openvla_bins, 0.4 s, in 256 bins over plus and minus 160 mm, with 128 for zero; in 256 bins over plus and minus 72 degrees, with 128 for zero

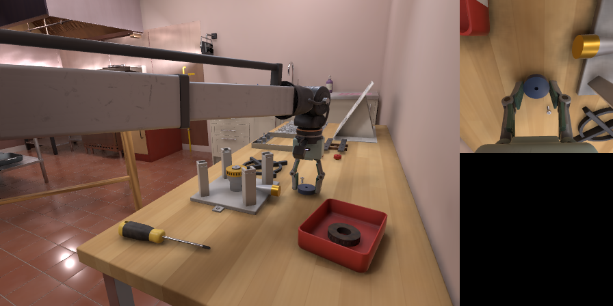R 209 89 683, 4 96 28, -89 -10 45, 47. Base. Camera 311, -4 -96 -28

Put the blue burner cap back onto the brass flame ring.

112 65 111 128 128 128 100 128 128 128
